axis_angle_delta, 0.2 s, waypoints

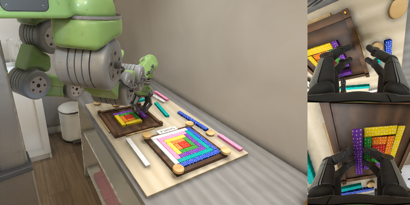R 500 208 55, -16 2 -99, -98 13 16, 16, tips 18 -17 146, 18 15 145, -18 16 145, -18 -17 146. L 431 340 78, 0 0 -100, 44 90 0, 34, tips 18 25 147, 18 -25 147, -18 -24 146, -18 25 147. Base. Camera -104 -652 594, 57 70 -42, 79 -61 5

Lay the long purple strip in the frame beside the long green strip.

right position: -0.2 -0.1 -0.7; rotation: -0.12 0.12 -0.99 0.5; gripper: 0.3; thumb: 0.0 0.1 0.0; index: 0.0 -0.1 0.0; middle: 0.0 -0.1 0.0; ring: 0.0 0.1 0.0
left position: 0.0 0.0 0.0; rotation: 0.98 -0.21 -0.01 0.1; gripper: 3.4; index: 0.0 -0.1 0.0; middle: 0.0 0.0 0.0; ring: 0.0 0.0 0.0
base: 0.0 0.0 0.0
